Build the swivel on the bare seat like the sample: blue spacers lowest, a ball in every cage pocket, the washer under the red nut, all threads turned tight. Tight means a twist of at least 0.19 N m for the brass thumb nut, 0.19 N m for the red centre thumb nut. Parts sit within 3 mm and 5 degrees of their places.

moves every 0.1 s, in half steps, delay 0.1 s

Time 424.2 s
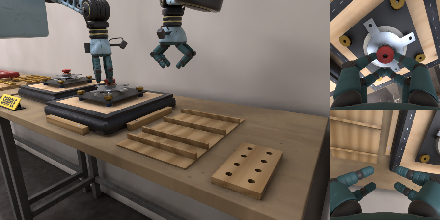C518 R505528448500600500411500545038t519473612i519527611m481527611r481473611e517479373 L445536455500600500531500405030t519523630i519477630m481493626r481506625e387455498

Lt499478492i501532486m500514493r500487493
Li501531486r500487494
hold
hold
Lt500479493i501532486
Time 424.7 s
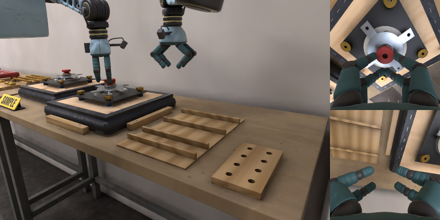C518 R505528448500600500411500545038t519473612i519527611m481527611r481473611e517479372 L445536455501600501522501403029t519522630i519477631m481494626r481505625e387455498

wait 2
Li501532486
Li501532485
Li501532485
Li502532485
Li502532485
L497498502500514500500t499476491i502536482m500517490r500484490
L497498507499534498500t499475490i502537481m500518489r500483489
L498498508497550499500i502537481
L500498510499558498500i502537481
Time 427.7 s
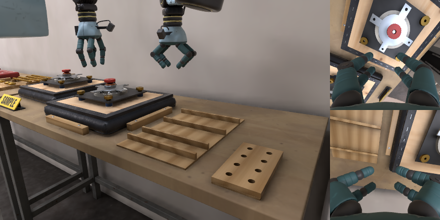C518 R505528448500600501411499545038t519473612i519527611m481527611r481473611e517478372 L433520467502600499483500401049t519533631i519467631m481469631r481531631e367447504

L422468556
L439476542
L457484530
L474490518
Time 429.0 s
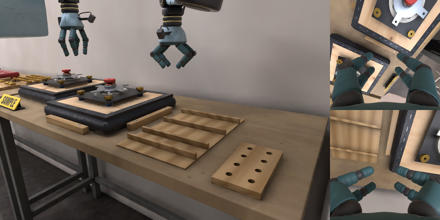C518 R505528448500600500411500545038t519473612i519527611m481527611r481473611e517478373 L415513480501600500483500401049t519533631i519467631m481468631r481532631e343448504

hold
hold
hold
hold
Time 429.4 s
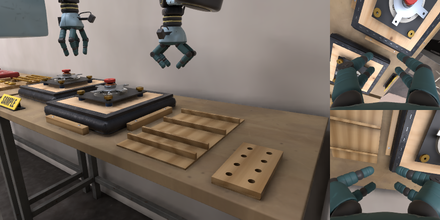C518 R505528448500600500411500545038t519473612i519527611m481527611r481473611e517478373 L415513480501600500483500401049t519533631i519467631m481468631r481532631e343448504

hold
hold
hold
hold
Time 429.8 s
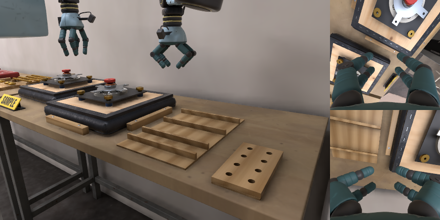C518 R505528448500600500411500545038t519473612i519527611m481527611r481473611e517478373 L415513480501600500483500401049t519533631i519467631m481468631r481532631e343448504

done
